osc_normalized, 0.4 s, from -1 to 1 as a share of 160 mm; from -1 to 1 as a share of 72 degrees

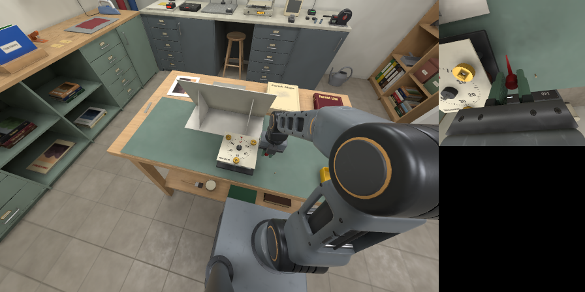R 386 67 91, 0 0 -100, 1 -100 0, 21. Camera 9 184 630, 55 14 -83, 25 -97 0

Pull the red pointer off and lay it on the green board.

[0.011, -0.227, -0.319, 0.004, 0.003, 0.000, 0.71]
